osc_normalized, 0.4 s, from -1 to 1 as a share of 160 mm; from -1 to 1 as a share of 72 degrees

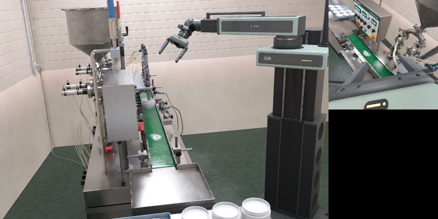R 218 -657 504, 75 -15 -65, 16 -90 39, 110. Camera 1861 621 824, -74 -60 -30, -62 79 -5

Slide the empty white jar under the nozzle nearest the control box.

[-0.423, -0.555, 0.154, 0.146, -0.143, -0.313, -1.00]
